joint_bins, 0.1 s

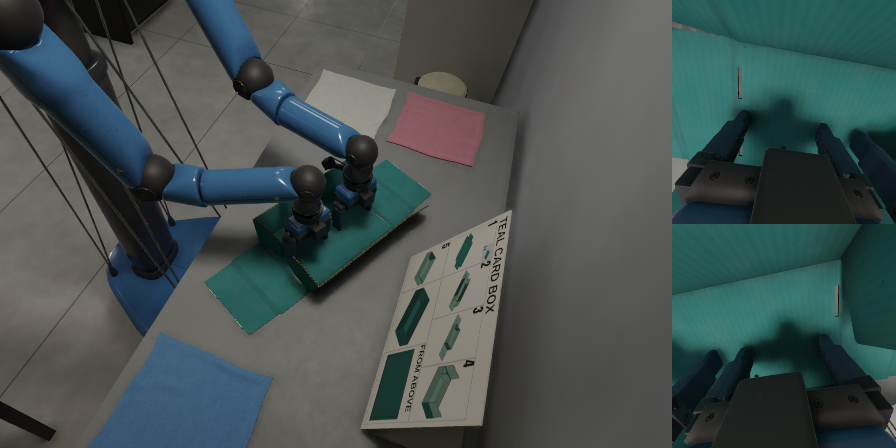R joints -17 15 84 0 -99 45, 507 -82 21, 1 0 -100, -46 -89 -1, 94. L joints -18 29 61 0 -90 -11, 580 53 15, 1 0 -100, -49 -87 0, 93. Torso joints 704. Base. Camera 721 -658 934, -15 58 -80, 94 33 6

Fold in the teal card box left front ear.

128 128 127 128 129 128 254 128 128 128 128 128 128 255 128 128 128 128
